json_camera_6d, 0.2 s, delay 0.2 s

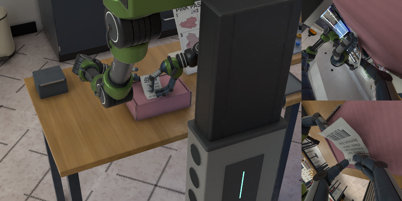R 20 -38 1854, -54 76 36, 83 42 37, 11, tips 0 -16 145, 12 11 145, -12 14 146. L -35 -91 1877, 97 16 -16, 14 14 98, 109, tips 0 27 149, 12 -99 131, -12 -99 131. Base. Camera 2009, -1 -79 -62
{"right": {"position": [0.020, -0.038, 1.854], "rotation": [-0.133, -0.496, 0.858, 0.829, 0.419, 0.370], "gripper": 0.011, "thumb": [0.000, -0.016, 0.145], "index": [0.012, 0.011, 0.145], "middle": [-0.012, 0.014, 0.146]}, "left": {"position": [-0.035, -0.091, 1.877], "rotation": [-0.174, 0.979, -0.111, 0.138, 0.136, 0.981], "gripper": 0.109, "thumb": [0.000, 0.027, 0.149], "index": [0.012, -0.099, 0.131], "middle": [-0.012, -0.099, 0.131]}, "base": [0.000, 0.000, 0.000]}

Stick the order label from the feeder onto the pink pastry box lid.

{"right": {"position": [0.021, -0.049, 1.851], "rotation": [-0.133, -0.492, 0.860, 0.829, 0.420, 0.369], "gripper": 0.017, "thumb": [0.000, -0.015, 0.146], "index": [0.012, 0.023, 0.150], "middle": [-0.012, 0.015, 0.147]}, "left": {"position": [-0.035, -0.091, 1.877], "rotation": [-0.173, 0.979, -0.111, 0.139, 0.136, 0.981], "gripper": 0.109, "thumb": [0.000, 0.027, 0.150], "index": [0.012, -0.098, 0.131], "middle": [-0.012, -0.099, 0.131]}, "base": [0.000, 0.000, 0.000]}
